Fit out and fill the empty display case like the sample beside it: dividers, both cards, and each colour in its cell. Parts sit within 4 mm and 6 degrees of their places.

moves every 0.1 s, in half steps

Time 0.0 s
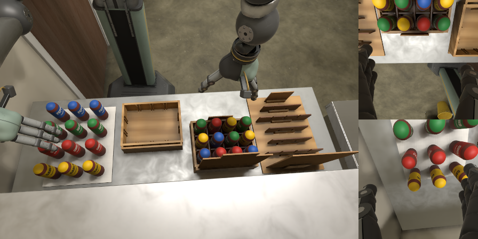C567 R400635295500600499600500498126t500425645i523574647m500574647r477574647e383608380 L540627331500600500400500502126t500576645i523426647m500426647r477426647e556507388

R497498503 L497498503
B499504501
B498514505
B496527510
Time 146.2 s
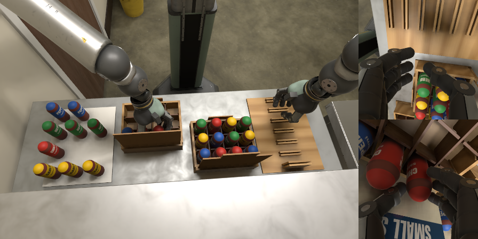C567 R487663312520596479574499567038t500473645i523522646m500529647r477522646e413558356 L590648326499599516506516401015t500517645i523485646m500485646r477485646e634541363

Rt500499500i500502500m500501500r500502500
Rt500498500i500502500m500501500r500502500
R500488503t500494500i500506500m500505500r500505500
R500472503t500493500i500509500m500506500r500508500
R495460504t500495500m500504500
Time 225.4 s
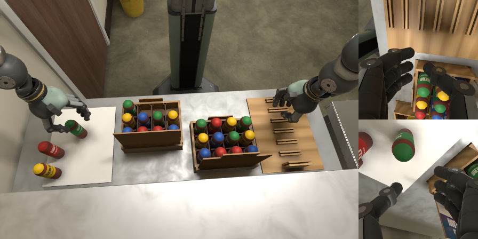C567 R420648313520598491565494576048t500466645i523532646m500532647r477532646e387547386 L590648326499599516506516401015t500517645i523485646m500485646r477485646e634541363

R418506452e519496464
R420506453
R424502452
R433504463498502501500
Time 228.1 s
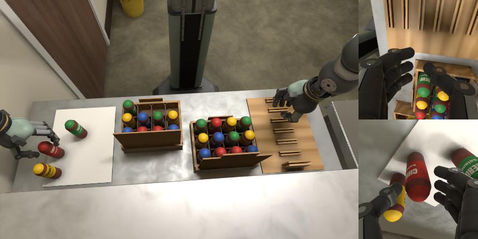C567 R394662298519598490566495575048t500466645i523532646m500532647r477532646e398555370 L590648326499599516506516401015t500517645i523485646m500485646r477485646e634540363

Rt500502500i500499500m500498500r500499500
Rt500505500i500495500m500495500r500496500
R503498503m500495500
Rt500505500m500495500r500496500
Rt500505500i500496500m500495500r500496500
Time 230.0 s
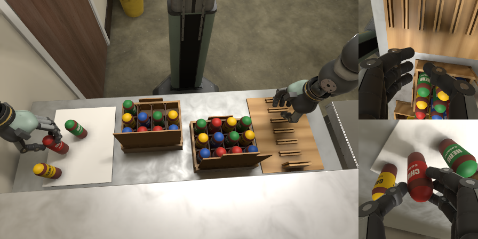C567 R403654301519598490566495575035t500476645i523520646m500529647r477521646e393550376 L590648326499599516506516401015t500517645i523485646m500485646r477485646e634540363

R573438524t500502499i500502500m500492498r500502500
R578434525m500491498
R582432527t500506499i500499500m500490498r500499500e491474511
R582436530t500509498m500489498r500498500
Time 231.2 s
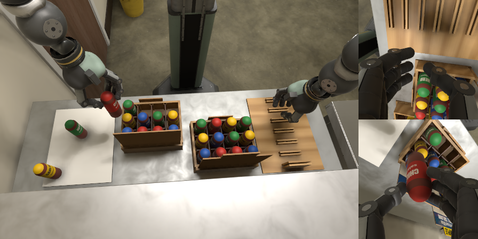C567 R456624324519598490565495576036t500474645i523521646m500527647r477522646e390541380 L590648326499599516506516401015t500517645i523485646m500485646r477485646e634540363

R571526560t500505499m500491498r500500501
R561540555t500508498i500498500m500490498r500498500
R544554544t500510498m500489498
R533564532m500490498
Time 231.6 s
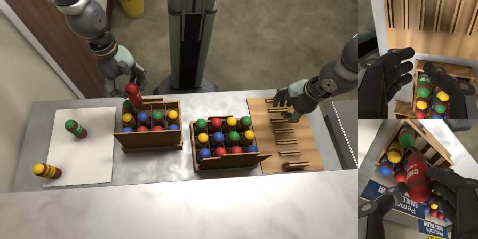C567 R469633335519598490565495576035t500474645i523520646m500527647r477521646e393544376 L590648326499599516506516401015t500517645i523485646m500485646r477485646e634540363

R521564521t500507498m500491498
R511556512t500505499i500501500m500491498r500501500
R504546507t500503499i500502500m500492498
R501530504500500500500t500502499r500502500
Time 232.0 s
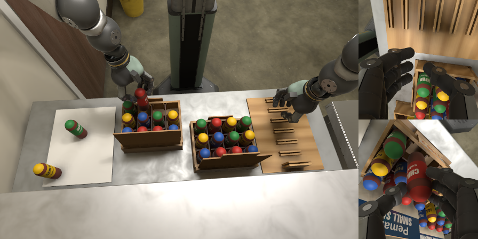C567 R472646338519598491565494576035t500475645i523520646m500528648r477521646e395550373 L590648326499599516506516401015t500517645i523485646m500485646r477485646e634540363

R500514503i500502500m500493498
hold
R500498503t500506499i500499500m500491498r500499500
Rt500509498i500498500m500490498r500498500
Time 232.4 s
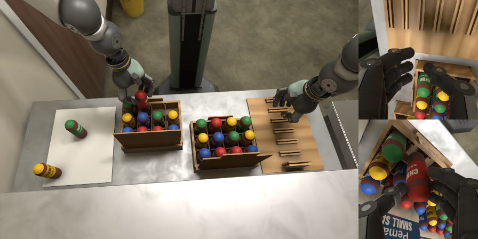C567 R472648338519598491565494575036t500473645i523522646m500527647r477522646e395551373 L590648326499599516506516401015t500517645i523485646m500485646r477485646e634540363

Rt500510498i500497500r500497500
Rt500509498
Rt500506498i500500499m500491498r500500499
Rt500504499i500502500m500492498r500502500
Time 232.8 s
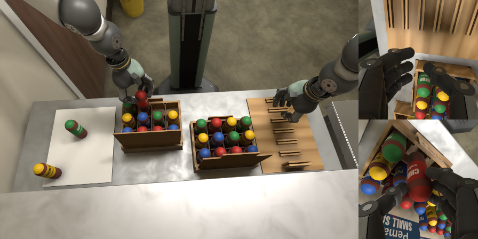C567 R472648338519598491565494575035t500475645i523519646m500528648r477520646e395551373 L590648326499599516506516401015t500517645i523485646m500485646r477485646e634540363

Rt500503499
Rt500502499i500502501m500493498r500502501
hold
R500498500t500504499m500492498
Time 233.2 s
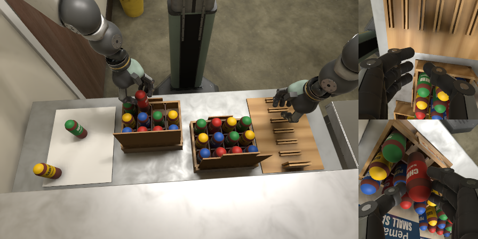C567 R472648338519598491565494575036t500473645i523522646m500527647r477522646e395551373 L590648326499599516506516401015t500517645i523485646m500485646r477485646e634540363

R500502500t500506499i500499500m500491498r500499500
R500510500t500508498
R498522501e506502492
R498534501t500507498m500492498
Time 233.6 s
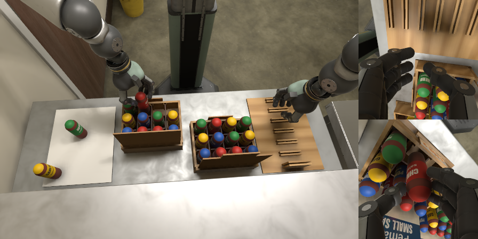C567 R472651337519598491565494575035t500474645i523521646m500527647r477522646e396552372 L590648326499599516506516401015t500517645i523485646m500485646r477485646e634540363

R500540500t500505499
R500540503i500501500m500493498r500501500
R500534503t500504499
R500526503
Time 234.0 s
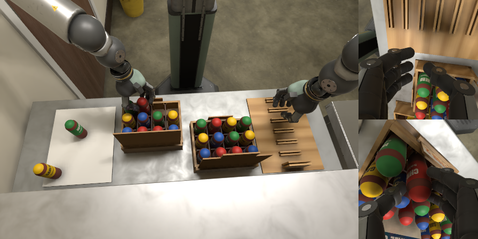C567 R472659337519598491565494575035t500474645i523521646m500527647r477522646e397555371 L590648326499599516506516401015t500517645i523485646m500485646r477485646e634540363

R500516503t500504499
R500508503
Rt500505499m500492498
Ri500499500r500499500
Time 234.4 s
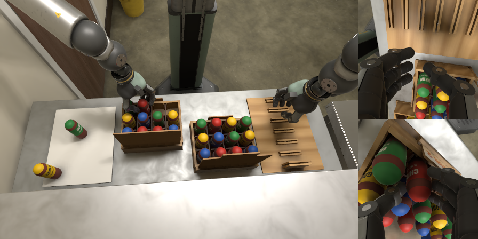C567 R472662337519598491565494575035t500474645i523522646m500527647r477522646e397557371 L590648326499599516506516401015t500517645i523485646m500485646r477485646e634540363

hold
hold
R501500502t500503499m500496499
Rt500501500i500501500m500500501r500501500
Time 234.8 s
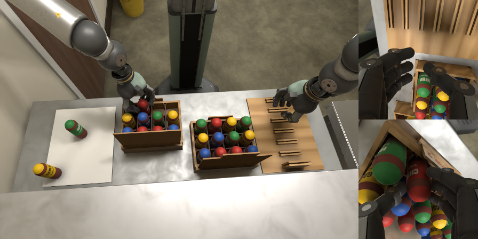C567 R472662337519598491565494575036t500474645i523521646m500527647r477521646e397557371 L590648326499599516506516401015t500517645i523485646m500485646r477485646e634540363

Rt500499500m500501500
Ri500502500r500502500
Rt500498500i500502500m500500499r500502500
R500496503t500498500i500503500m500501500r500503500
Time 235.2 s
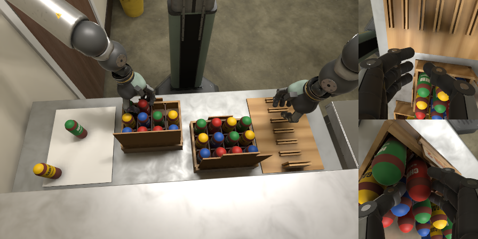C567 R472662337519598491565494575038t500472645i523523646m500529647r477523646e398557371 L590648326499599516506516401015t500517645i523485646m500485646r477485646e634540363

R500482503t500494500i500506500m500505500r500506500
R498466501t500494499i500508500m500506499r500508500
R495460497i500507500m500504499
R485460489m500500499
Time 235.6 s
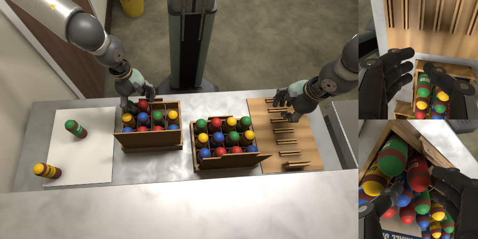C567 R471657337519598491565494575048t500467645i523530646m500533647r477530646e396554372 L590648326499599516506516401015t500517645i523485646m500485646r477485646e634540363

R469462479t500499500m500499500
R453464464
R438472453
R427478447
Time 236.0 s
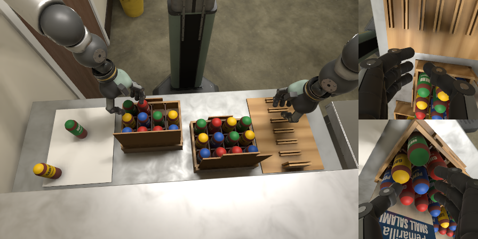C567 R463650331519598491565494575049t500466645i523532646m500533646r477532646e393550377 L590648326499599516506516401015t500517645i523485646m500485646r477485646e634540363

R420482442e492482509
R420484442
R416488440
R419494440
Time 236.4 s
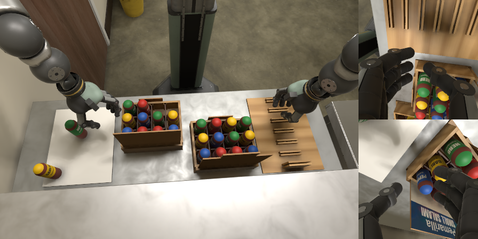C567 R443647316519598491565494575049t500466645i523532646m500532646r477532646e391547379 L590648326499599516506516401015t500517645i523485646m500485646r477485646e634541363

R420502442
R419506440
R419508440
R419508440
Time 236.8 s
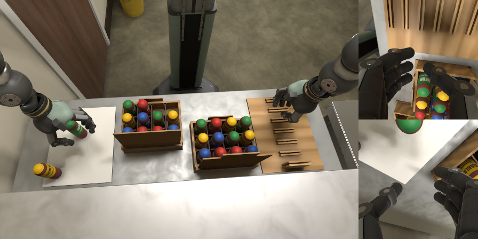C567 R426648302520598491565494576049t500466645i523532646m500532646r477532646e393548375 L590648326499599516506516401015t500517645i523485646m500485646r477485646e634541363

R418506442e534502454
R420502442e543502449
R422500444e554508443
R431500451498502501500
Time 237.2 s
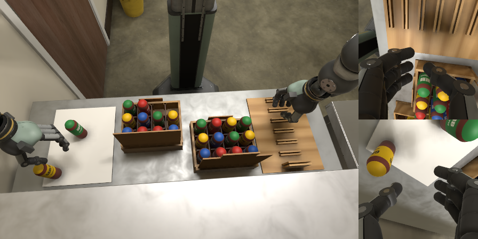C567 R408649289520598491565494576049t500466645i523532646m500532646r477532646e402549365 L590648326499599516506516401015t500517645i523485646m500485646r477485646e634541363

R442500458
R453502467
R465502478
R480500486
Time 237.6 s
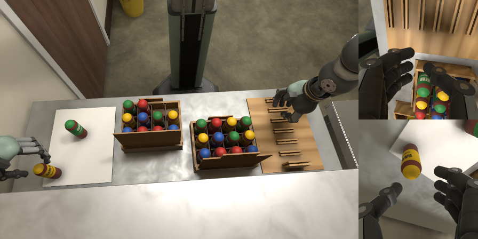C567 R397650280520598491566494575049t500466645i523532646m500532647r477532646e416554353 L590648326499599516506516401015t500517645i523485646m500485646r477485646e634540363

R490498495
hold
hold
hold
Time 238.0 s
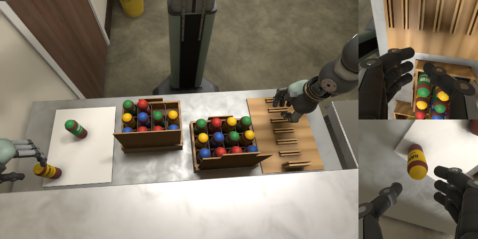C567 R396651279519598490566494575049t500466645i523532646m500532646r477532646e419557351 L590648326499599516506516401015t500517645i523485646m500485646r477485646e634540363

hold
hold
R505498509
R505496509498500501500
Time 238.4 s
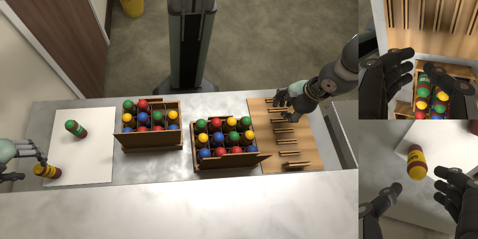C567 R396651279519598490566495575049t500466645i523532646m500532646r477532646e419556351 L590648326499599516506516401015t500517645i523485646m500485646r477485646e634540363

hold
hold
hold
R505516506
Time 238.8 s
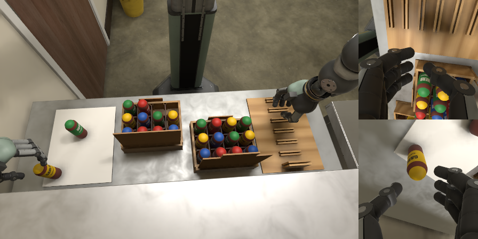C567 R396651279519598490566495575049t500466645i523532646m500532646r477532646e418556352 L590648326499599516506516401015t500517645i523485646m500485646r477485646e634540363

R505532506
R505540506
R504538505500500500500
R502532506
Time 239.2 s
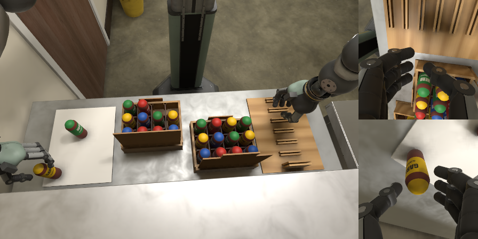C567 R396660280519598491566494575049t500466645i523532646m500532647r477532646e422563351 L590648326499599516506516401015t500517645i523485646m500485646r477485646e634540363

R502522506
R502510506
R502500506
hold
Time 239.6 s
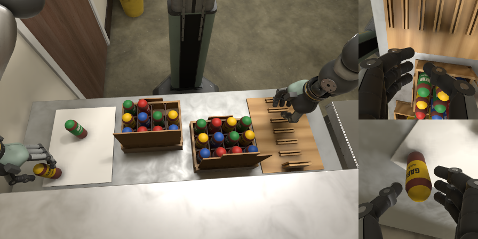C567 R396663279519598490566495575049t500466645i523532646m500532646r477532646e424566351 L590648326499599516506516401015t500517645i523485646m500485646r477485646e634540363

hold
R502498506t500502500i500499500m500498500r500499500
Rt500505500i500495500m500495500r500495500
hold
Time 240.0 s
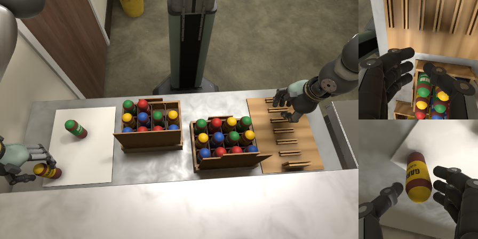C567 R396663279519598490566495575044t500468645i523529646m500530647r477529646e424566351 L590648326499599516506516401015t500517645i523485646m500485646r477485646e634540363

Rt500505500i500495500m500495500r500495500
Rt500505500i500496500m500495500r500495500
Rt500505500i500496500m500495500r500496500
Rt500504499i500499500m500498500r500499500
Rt500509497i500497499m500495499r500497499
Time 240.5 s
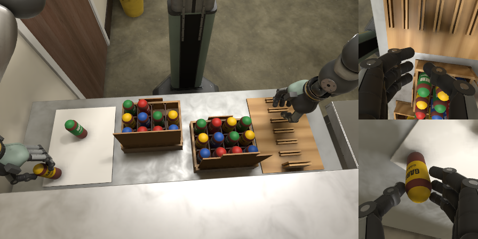C567 R396663279519598490566495575037t500472645i523524646m500527647r477524646e424566351 L590648326499599516506516401015t500517645i523485646m500485646r477485646e634540363

Rt500515495i500494498m500492497r500494498
Rm500491497
Rt500514496i500494499m500487497r500494499
Rt500511497m500484497
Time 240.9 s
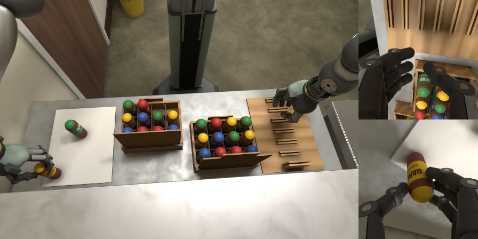C567 R396663279519598490566495575034t500477643i523519645m500529647r477519645e424566351 L590648326499599516506516401015t500517645i523485646m500485646r477485646e634540363

R509488511500502500500t500510497m500483496
R517480517t500508498i500499500m500488498r500498500
R529476525t500507498i500501500m500489498r500499500
R542470530t500506499m500490498r500501500
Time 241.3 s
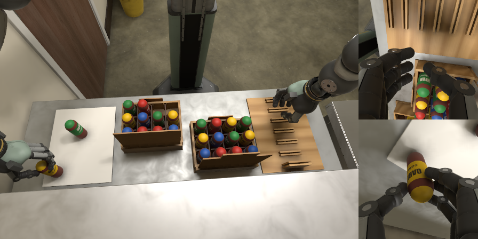C567 R399661281519598490566495575035t500477644i523518645m500529647r477518645e417561354 L590648326499599516506516401015t500517645i523485646m500485646r477485646e634540363

R553462536t500504499i500502501m500491498e423456549
R564460540t500503499r500502500
R576458545t500502500i500502501
R585456548502498499500
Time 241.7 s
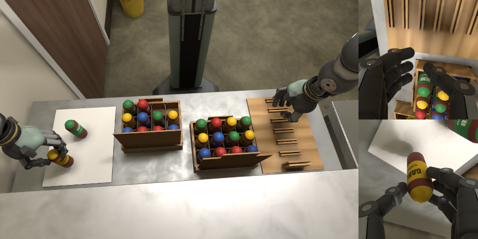C567 R411653289518598490567495574035t500475645i523520646m500529647r477520645e401553366 L590648326499599516506516401015t500517645i523485646m500485646r477485646e634540363

R590452552m500490498
R590454552t500505499
R587454551m500492498r500500501
R587454551t500505499m500493499
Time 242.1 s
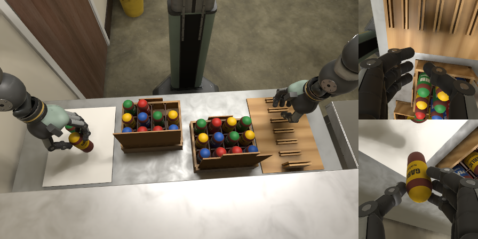C567 R430643300519598490566495575035t500474645i523521646m500527647r477520646e394549375 L590648326499599516506516401015t500517645i523485646m500485646r477485646e634540363

R586456553m500494499
R587456551t500504499r500501500
R589456550t500503499i500501500e503486495
R590456549t500502499e510484481
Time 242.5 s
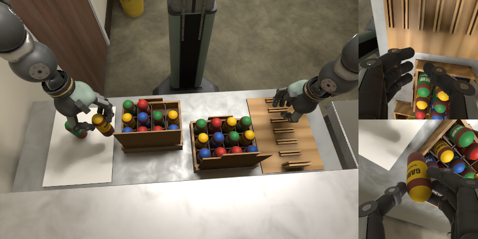C567 R446635310519598490566495575036t500474645i523521646m500528647r477521646e392547376 L590648326499599516506516401015t500517645i523485646m500485646r477485646e633540363

R590462549m500494498r500501500
R590472554t500503499m500493498
R589484560t500506499i500499500m500493498r500499500
R585498567500500500500t500508498i500498500m500492498r500498500
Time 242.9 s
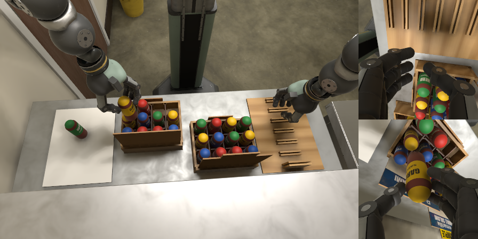C567 R467628323519598490566495575036t500473645i523522646m500527647r477521646e395546372 L590648326499599516506516401015t500517645i523485646m500485646r477485646e634540363

R576512566t500509498
R568524563t500507498
R553536552t500506499m500493499e528518471
R540546540t500504499i500501500m500494499r500501500e524522476
